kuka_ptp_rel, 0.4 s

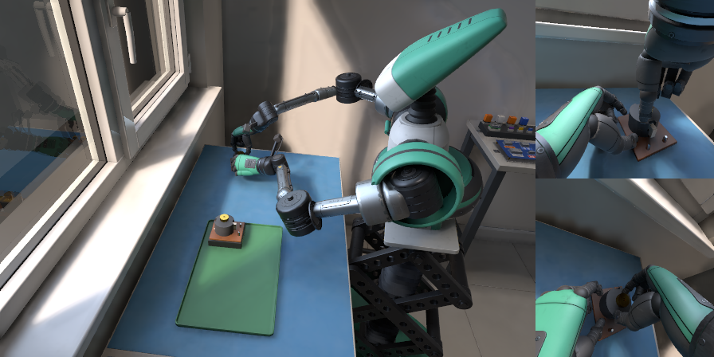R joints 89 47 -91 93 48 -68 72, 616 -215 57, -1 0 -100, 96 -28 -1, 18, tips 15 24 125, 15 70 125, 6 44 74, -10 40 66, -22 39 60. L joints 69 4 -90 74 -6 -53 133, 604 -182 25, 40 -61 -69, -91 -33 -25, 24, tips 17 -19 124, 15 -74 126, 6 -44 74, -10 -40 66, -21 -39 60. Torso joints 222. Base. Camera 195 963 835, 21 -79 -58, -96 -29 4

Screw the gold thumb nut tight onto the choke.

R: PTP_REL {A1 -0.23, A2 0.58, A3 -0.31, A4 1.47, A5 -3.20, A6 0.40, A7 2.05}
R: GRIP(11.5)
R: SET_thumb({thumb_x 0.1, thumb_y 9.0, thumb_z 0.0})
R: SET_index({index_x -1.0, index_y 1.5, index_z 1.2})
L: GRIP(35.8)
